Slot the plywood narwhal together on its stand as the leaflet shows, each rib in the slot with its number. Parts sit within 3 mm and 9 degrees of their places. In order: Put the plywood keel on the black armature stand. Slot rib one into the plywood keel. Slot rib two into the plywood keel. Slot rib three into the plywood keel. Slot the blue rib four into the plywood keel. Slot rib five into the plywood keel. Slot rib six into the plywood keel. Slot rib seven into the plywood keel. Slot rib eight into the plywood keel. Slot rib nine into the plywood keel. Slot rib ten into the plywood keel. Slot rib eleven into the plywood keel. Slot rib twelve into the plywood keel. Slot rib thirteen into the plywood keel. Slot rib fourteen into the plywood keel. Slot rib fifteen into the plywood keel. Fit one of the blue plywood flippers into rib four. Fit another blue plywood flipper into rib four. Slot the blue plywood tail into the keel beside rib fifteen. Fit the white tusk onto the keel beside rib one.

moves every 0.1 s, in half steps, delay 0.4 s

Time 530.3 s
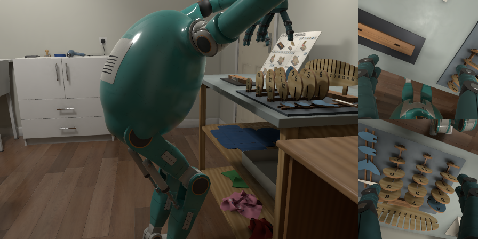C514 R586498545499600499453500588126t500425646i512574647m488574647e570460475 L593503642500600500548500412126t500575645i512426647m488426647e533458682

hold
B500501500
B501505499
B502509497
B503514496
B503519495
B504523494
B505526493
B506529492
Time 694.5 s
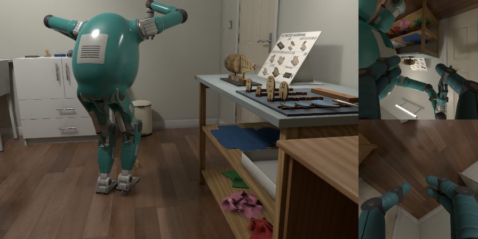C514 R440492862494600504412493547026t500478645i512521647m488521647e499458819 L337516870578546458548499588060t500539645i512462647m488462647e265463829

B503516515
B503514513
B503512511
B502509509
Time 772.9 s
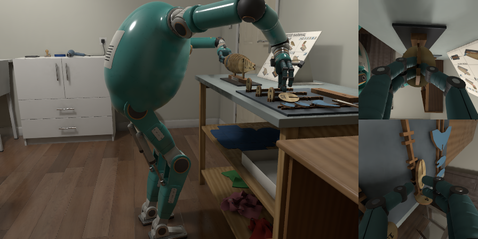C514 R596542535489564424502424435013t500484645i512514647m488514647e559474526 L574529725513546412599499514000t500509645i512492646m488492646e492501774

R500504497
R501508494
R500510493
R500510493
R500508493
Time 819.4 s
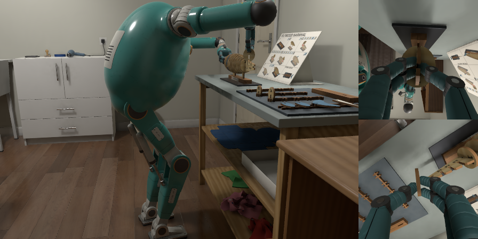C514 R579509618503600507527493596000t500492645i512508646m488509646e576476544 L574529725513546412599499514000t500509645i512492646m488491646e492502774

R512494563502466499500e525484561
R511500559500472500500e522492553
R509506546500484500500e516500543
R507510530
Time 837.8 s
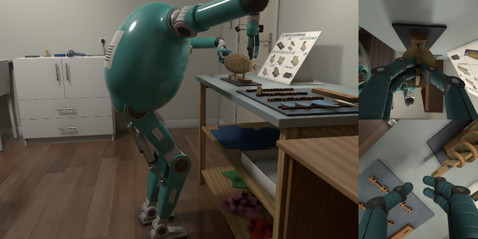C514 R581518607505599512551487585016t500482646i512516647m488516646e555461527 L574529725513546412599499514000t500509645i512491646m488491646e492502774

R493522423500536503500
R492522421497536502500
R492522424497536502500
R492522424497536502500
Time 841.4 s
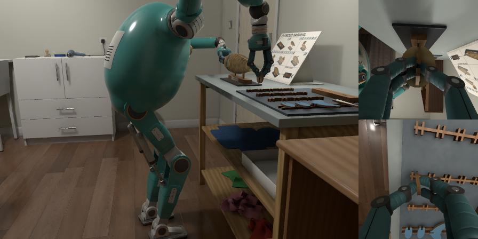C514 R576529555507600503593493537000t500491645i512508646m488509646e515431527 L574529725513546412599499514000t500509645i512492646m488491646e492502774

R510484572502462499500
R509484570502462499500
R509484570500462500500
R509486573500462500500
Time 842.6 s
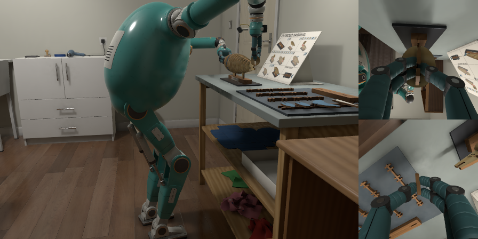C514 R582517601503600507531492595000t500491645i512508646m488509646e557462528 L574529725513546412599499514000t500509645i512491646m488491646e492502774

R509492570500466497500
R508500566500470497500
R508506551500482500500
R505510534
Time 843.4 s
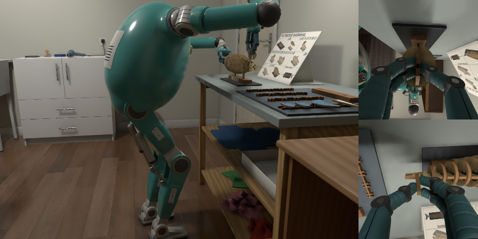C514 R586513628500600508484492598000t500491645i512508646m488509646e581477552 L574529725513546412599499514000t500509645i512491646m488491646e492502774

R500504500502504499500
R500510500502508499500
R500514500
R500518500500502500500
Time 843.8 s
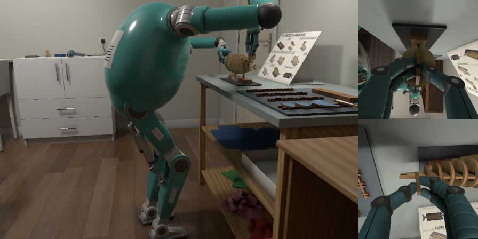C514 R586514630500600508484492598000t500491645i512508646m488509646e582478554 L574529725513546412599499514000t500509645i512492646m488491646e492502774

R500524500
R500530500
R500530500
R500526500
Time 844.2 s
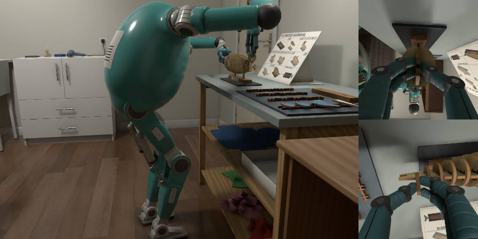C514 R586517630501600509488492599000t500491645i512508646m488509646e582479554 L574529725513546412599499514000t500509645i512492646m488491646e492502774

R502516499
R499508498
Rt500520490 Lt500480490m500517492
hold
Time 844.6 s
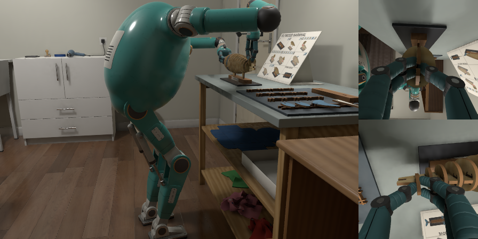C514 R586523630501600509488492599000t500492645i512508646m488509646e581482553 L574529725513546412599499514000t500509645i512491646m488491646e492502774

R500500500500500500500
hold
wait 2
R500500500
hold
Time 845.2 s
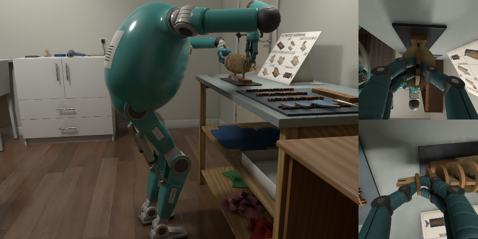C514 R586523630501600509488491599000t500492645i512509646m488509646e581482553 L574529725513546412599499514000t500509645i512491646m488491646e492502774

hold
hold
Rt500519490i500484493
Rt500509496i500492497m500492497
Rt500499500i500501500m500501500
Rt500498500i500502500m500502500
Rt500498500i500502500m500502500
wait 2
R500486500503498500500t500494500i500504500m500504500
R498462501511496502500t500493500i500505500m500505500
R497460510514496502500i500504500m500504500
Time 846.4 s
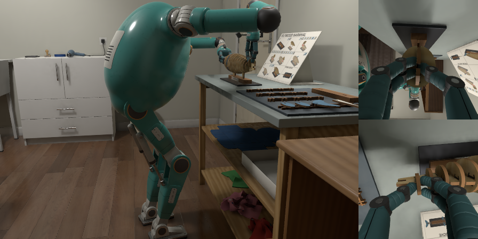C514 R586523630501600509488491599005t500489645i512511646m488511646e581482553 L574529725513546412599499514000t500509645i512491646m488491646e492502774

R497480522510496503500t500498500
R497498522i500501500
R500508510503500500500
R501512502
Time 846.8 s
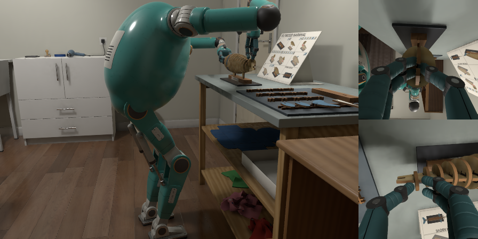C514 R586518631500599514486486598014t500484645i512514646m488515646e581480551 L574529725513546412599499514000t500509645i512491646m488491646e492502774

R499516498
R500522500t500499501
R502528499
R500526497
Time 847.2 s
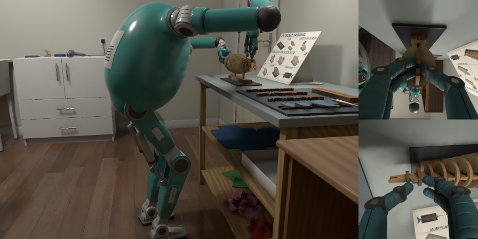C514 R586517634499598517485483597015t500484645i512516647m488516646e581481553 L574529725513546412599499514000t500509645i512491646m488491646e492502774

R500522497t500497502
R500516497t500496502
Rt500494503
Rt500492503
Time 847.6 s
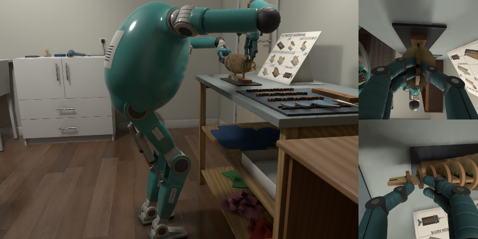C514 R586522634499598517485483597013t500486644i512516647m488516646e581483552 L574529725513546412599499514000t500509645i512491646m488491646e492502774

Rt500490504
Rt500489504
R500504500t500488504
R500488500t500487505
R502466499t500487504
R500446500t500495501
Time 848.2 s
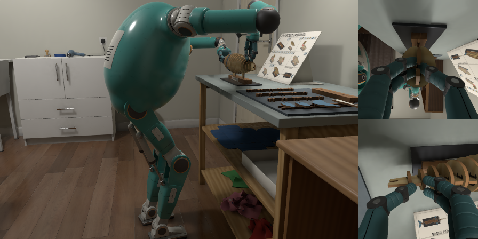C514 R586522634499598518485483597011t500488643i512516647m488516646e580483551 L574529725513546412599499514000t500509645i512491646m488491646e492502774

R500446500t500504498
R500462500t500507498
R500480500
R500492500
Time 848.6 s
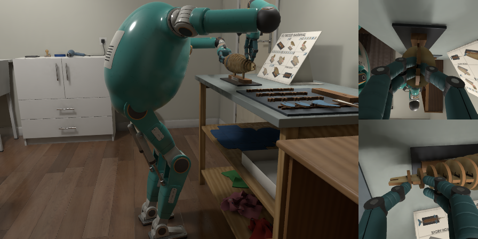C514 R586519634499598517485483597022t500477648i512516647m488516646e581482552 L574529725513546412599499514000t500509645i512491646m488491646e492502774

hold
hold
hold
Rt500497501i500504501m500504501
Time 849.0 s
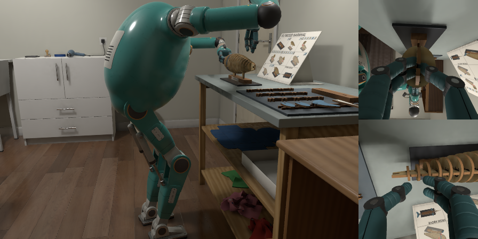C514 R586510634499598517485483597018t500481646i512516647m488516646e581478553 L574529725513546412599499514000t500509645i512491646m488491646e492502774

Rt500482505i500519505m500519505
Rt500463505i500539505m500539505
Rt500454500i500544501m500544501
Rt500459495i500542495m500541495
Rm500526494
Rt500487496
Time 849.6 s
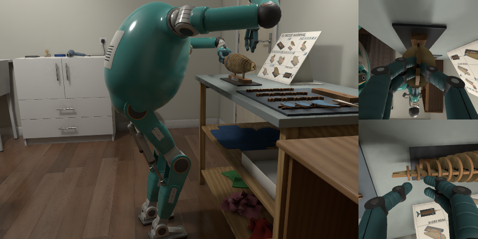C514 R586510634499598517485483597025t500478647i512520648m488520648e582478553 L574529725513546412599499514000t500509645i512491646m488491646e492502774

Rt500494498
hold
Rt500499500i500501500m500501500
R500500497t500504500i500496500m500496500
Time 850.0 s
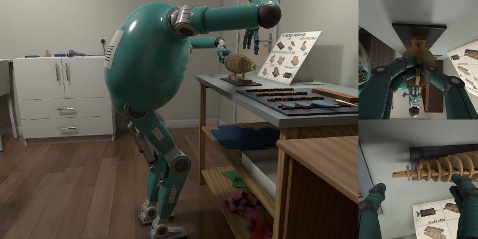C514 R586510634499598517485483597121t500430647i512568648m488568648e582478553 L574529725513546412599499514000t500509645i512491646m488491646e492502774

R500504483500504500500t500513500i500488500m500487500
R500508463498512501500i500488500
R500516433498522501500t500511500i500489500m500489500
R499522407498530501500t500508500i500489500m500489500
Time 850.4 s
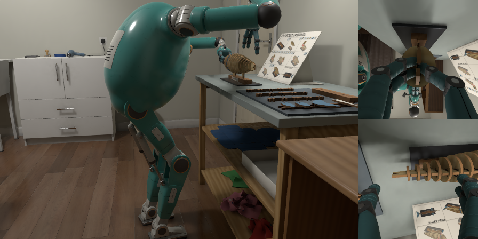C514 R586510634499598517485483597126t500424645i512574646m488574646e582478553 L574529725513546412599499514000t500509645i512491646m488491646e492502774

R498524392497532502500t500506500i500488500m500488500
R498522392497534502500t500505500i500489500m500488500
R499524394497534502500t500505500i500489499m500488498
R499524394497534502500t500507500i500488494m500488493
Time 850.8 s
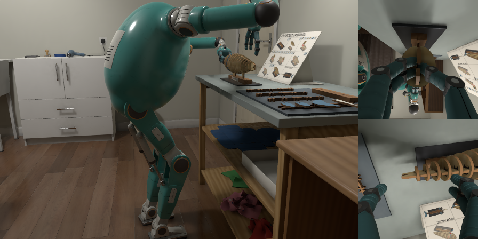C514 R586512626500599517494483598106t500437645i512561647m488561647e576476545 L574529725513546412599499514000t500509645i512491646m488491646e492502774

R501522393497534502500t500508500i500488490m500488488e382380487
R501522393497534502500t500509499i500487485m500488486e400408501
R500522391497534502500t500509496i500489489m500489490e418432506
R501524390497536502500t500509492i500490493m500491495 Lt500480489i500515493
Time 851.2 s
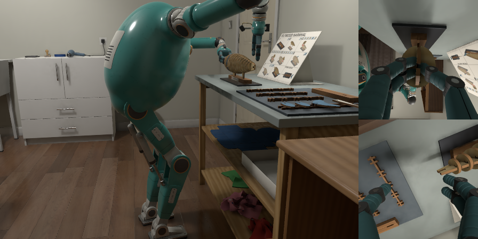C514 R586518599502599515523485596084t500445646i512546646m488545646e546452524 L574529725513546412599499514000t500509645i512491646m488491646e492502774

R501524393497536502500t500510489i500497498m500497498
R500524391497534502500t500512487i500496499m500497499
R500524391497534502500t500511491
R501524393497534502500t500508495m500498500
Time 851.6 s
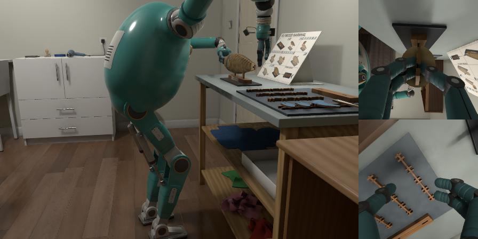C514 R585523576504599512547488587057t500456644i512530632m488530632e528436525 L574529725513546412599499514000t500509645i512491646m488491646e492501774

R499524394497534502500t500502501m500499500
R499524394497534502500t500499503i500495499m500495499
R501522393497534502500t500500499i500499500m500499500
R501524393497534502500t500503498
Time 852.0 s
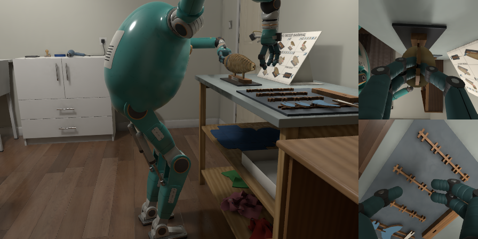C514 R585527555505599510566490574041t500468631i512526631m488526630e522432526 L574529725513546412599499514000t500508645i512491646m488491646e492502774

R501524393497534502500
R500524391497536502500
R499524394497534502500m500501500
R501524396497534502500i500501500
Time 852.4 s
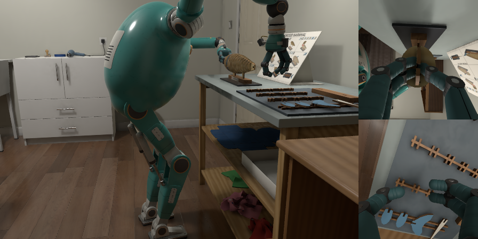C514 R585533532505600507583492555036t500470632i512523630m488523630e520432526 L574529725513546412599499514000t500508645i512491646m488491646e492502774

R499530404497530502500
R499536417497524502500
R500534443497514502500
R500528470497506500500
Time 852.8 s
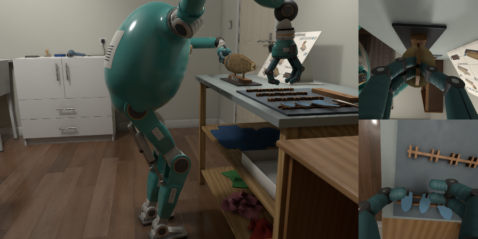C514 R585538508504600504595495532034t500473629i512524630m488524630e524437523 L574529725513546412599499514000t500508645i512491646m488491646e492502774

R500516490
hold
hold
R497512500
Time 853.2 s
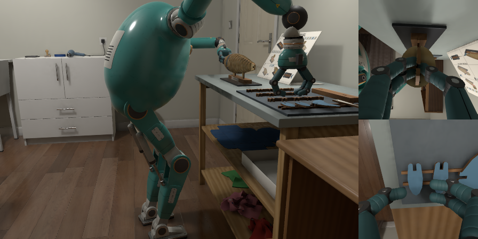C514 R585546490503600502599497514034t500474629i512525630m488525630e531445521 L574529725513546412599499514000t500508645i512491646m488491646e492502774

R494522499498498501500
R496526501
R498520501
R500514500
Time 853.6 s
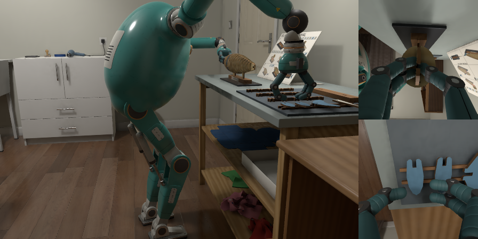C514 R585547489503600501599497514034t500474629i512525630m488525630e531445521 L574529725513546412599499514000t500508645i512491646m488491646e492502774

R500510500
hold
hold
Rt500504500i500497501m500496500
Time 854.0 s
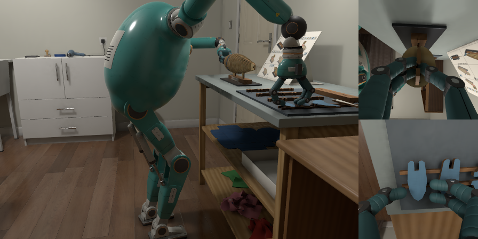C514 R584552489503600500599497515034t500474629i512525630m488525630e532447520 L574529725513546412599499514000t500508645i512491646m488491646e492502774

Rt500505500i500496501m500495500
Ri500496501
Ri500496500m500495500
Rt500502500i500495500m500495500
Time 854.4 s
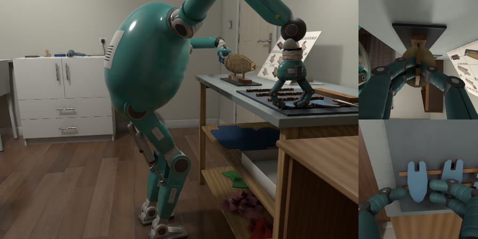C514 R584552489503600500599497515034t500474629i512524630m488525630e533447520 L574529725513546412599499514000t500508645i512491646m488491646e492502774

Rt500497500i500501500m500495500
Ri500501500m500495500
Rt500497501m500495500
Rt500500501m500501500
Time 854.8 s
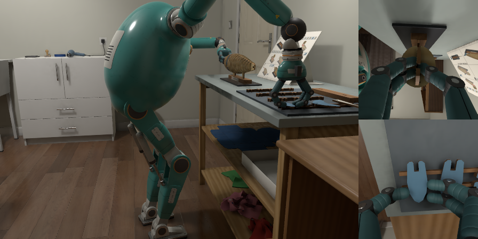C514 R584553489503600500599497515024t500478629i512520630m488519630e533447520 L574529725513546412599499514000t500508645i512491646m488491646e492502774

Rt500505499i500497499m500498499
Rt500509497i500493498m500495497
Rt500512495i500491496m500491495
hold
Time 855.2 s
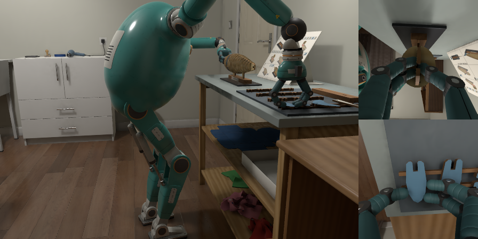C514 R584553489503600500599497515024t500476629i512520630m488515630e533447520 L574529725513546412599499514000t500508645i512491646m488491646e492502774

Rt500512495i500491497m500490495
hold
hold
R502486503
R503466508500496500500
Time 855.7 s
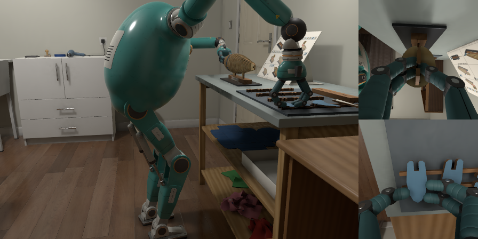C514 R584553489503600500599497515021t500479629i512519630m488515630e533447520 L574529725513546412599499514000t500508645i512491646m488491646e492502774

R506440525500488500500
R511428549500480500500
R518446576500478500500
R524474597500478500500
R527490604502478499500
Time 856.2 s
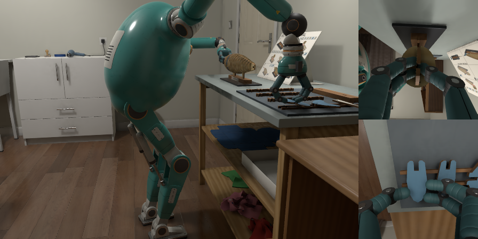C514 R585546492503600501598497519021t500479629i512519630m488515631e530444521 L574529725513546412599499514000t500508645i512491646m488491646e492502774

R528492606502478499500
R528494606500478500500
R528494606501478502500
R527494604503478500500
